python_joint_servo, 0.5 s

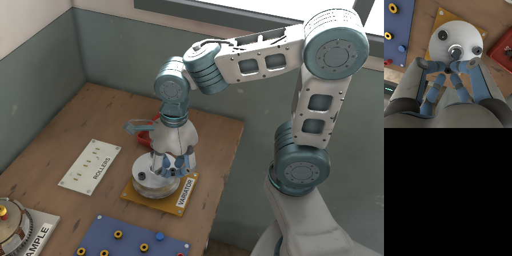R joints 49 -69 -4 127 0 58 120, 430 -26 94, 0 0 -100, -16 -99 0, 21, tips 0 -21 157, 20 0 157, 0 20 157, -20 0 157. Torso joints 483. Camera 130 449 764, 34 -64 -69, -86 -52 5
arm.servo_j([0.849, -1.210, -0.072, 2.209, -0.003, 1.004, 2.096])
arm.gripper.move(0.021)
arm.move_thumb(0.000, -0.021, 0.157)
arm.move_index(0.020, 0.000, 0.157)
arm.move_middle(0.000, 0.020, 0.157)
arm.move_ring(-0.020, 0.000, 0.157)
torso.move(0.483)

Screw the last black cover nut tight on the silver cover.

arm.servo_j([0.888, -1.258, -0.049, 2.184, -0.001, 1.007, 1.024])
arm.gripper.move(0.023)
arm.move_thumb(0.000, -0.021, 0.158)
arm.move_middle(0.000, 0.021, 0.157)
arm.move_ring(-0.021, 0.000, 0.158)
